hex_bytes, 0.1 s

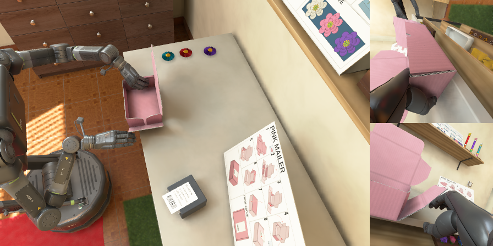R -251 1036 563, 68 68 28, 72 -69 -7, 43, tips 16 30 125, 20 84 129, 4 92 126, -12 97 122, -28 98 106. L -204 1055 884, 67 71 21, -30 0 95, 4, tips 13 -38 123, 21 -56 124, 3 -58 124, -13 -59 121, -28 -60 109. Base. Camera 1878, 1 85 53, 100 -1 0

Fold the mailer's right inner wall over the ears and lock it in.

8987FD7DD7DC7AD8CD45F8037B78017FF8477F680084E80180084C8008018377EC800800800800800800FFF800800800800800800800800800800800800800800800800800800
